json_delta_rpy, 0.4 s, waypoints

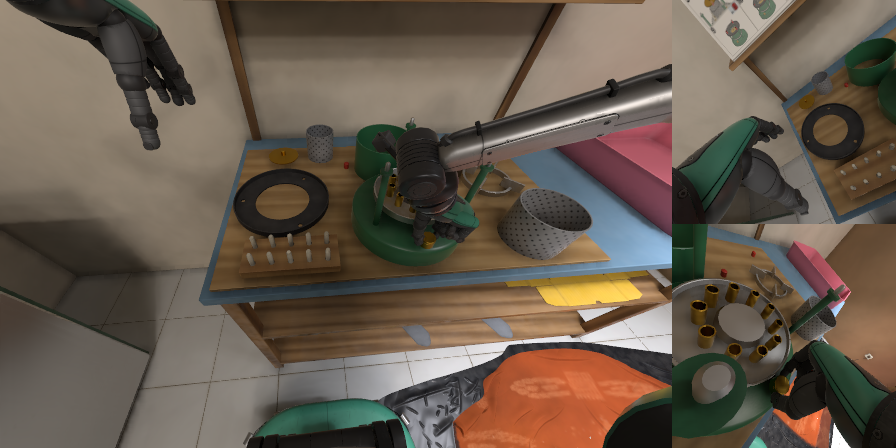R 414 -219 89, -2 2 -100, 30 -95 -3, 14, tips 15 26 124, 15 66 125, 7 44 66, -9 40 59, -21 40 53. L 467 167 311, 0 -1 -100, -100 0 0, 96, tips 15 12 123, 21 -106 124, 4 -106 125, -13 -107 122, -28 -104 102. Base. Head -6 40. Camera 150 -9 446, 65 -8 -75, -10 -100 2

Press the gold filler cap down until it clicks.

{"right": {"position": {"x": 0.1, "y": 0.0, "z": 1.3}, "rotation": {"roll": 0.0, "pitch": -0.1, "yaw": 0.0}, "grip": 0.17, "thumb": {"thumb_x": -0.1, "thumb_y": -2.2, "thumb_z": 0.3}, "index": {"index_x": 0.0, "index_y": 2.3, "index_z": 0.4}, "ring": {"ring_x": 0.0, "ring_y": -0.5, "ring_z": 0.2}, "little": {"little_x": -0.1, "little_y": -0.5, "little_z": 0.2}}, "left": {"position": {"x": -0.3, "y": 0.0, "z": 0.0}, "rotation": {"roll": -0.1, "pitch": -0.1, "yaw": 0.0}}, "base": {"forward": 0.1, "left": 0.1, "turn_left": 0.0}, "head": {"pan": -0.1, "tilt": -0.1}}
